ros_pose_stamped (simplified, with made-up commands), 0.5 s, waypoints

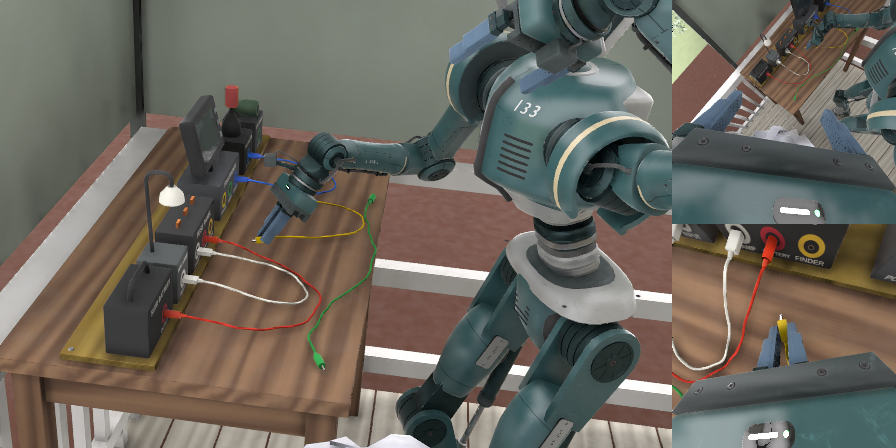R 456 -291 860, 57 8 -81, 12 -99 -1, 11. L 307 297 1401, 38 -63 -67, -91 -13 -39, 110. Base. Camera 812 1298 1747, -27 -85 -46, -96 26 7
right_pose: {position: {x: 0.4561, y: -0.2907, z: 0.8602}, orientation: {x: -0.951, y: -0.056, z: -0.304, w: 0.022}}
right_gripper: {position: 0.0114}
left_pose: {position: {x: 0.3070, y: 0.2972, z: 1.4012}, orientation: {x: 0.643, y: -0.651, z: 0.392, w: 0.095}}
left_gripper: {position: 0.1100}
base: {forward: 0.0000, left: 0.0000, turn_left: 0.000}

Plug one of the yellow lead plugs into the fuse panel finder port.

right_pose: {position: {x: 0.5097, y: -0.1710, z: 1.0068}, orientation: {x: -0.946, y: 0.027, z: -0.324, w: -0.006}}
right_gripper: {position: 0.0004}
left_pose: {position: {x: 0.3071, y: 0.2973, z: 1.4011}, orientation: {x: 0.643, y: -0.651, z: 0.392, w: 0.095}}
base: {forward: 0.0002, left: 0.0000, turn_left: 0.001}
